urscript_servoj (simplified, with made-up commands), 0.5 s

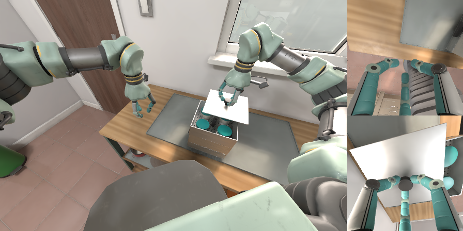R joints 93 66 -73 108 -136 138 73, 432 -385 956, 1 -1 -100, -12 99 -1, 26, tips 0 -20 146, 18 10 146, -19 11 146. L joints 107 12 -100 88 -104 102 -46, 497 3 933, -1 0 -100, 2 -100 0, 31, tips 0 23 146, 21 -12 147, -20 -12 146. Torso joints 262. Base. Camera 103 -25 1298, 66 -19 -73, -28 -96 0
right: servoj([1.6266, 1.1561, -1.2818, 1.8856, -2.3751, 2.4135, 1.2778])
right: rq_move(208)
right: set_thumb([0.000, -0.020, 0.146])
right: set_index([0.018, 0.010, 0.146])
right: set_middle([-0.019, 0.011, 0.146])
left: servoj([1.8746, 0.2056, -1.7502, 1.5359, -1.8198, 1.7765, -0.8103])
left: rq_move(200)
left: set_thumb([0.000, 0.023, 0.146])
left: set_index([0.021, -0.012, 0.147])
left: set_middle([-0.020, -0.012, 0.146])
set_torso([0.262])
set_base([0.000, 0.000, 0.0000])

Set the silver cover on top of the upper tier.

right: servoj([1.5584, 1.0805, -1.1678, 2.1251, -2.3154, 2.4516, 1.5773])
right: rq_move(234)
right: set_thumb([0.000, 0.004, 0.133])
right: set_index([-0.011, -0.007, 0.126])
right: set_middle([0.011, -0.007, 0.125])
left: servoj([1.8745, 0.2042, -1.7504, 1.5351, -1.8201, 1.7765, -0.8096])
left: set_index([0.021, -0.012, 0.146])
left: set_middle([-0.020, -0.011, 0.146])
set_base([0.000, 0.000, 0.0003])
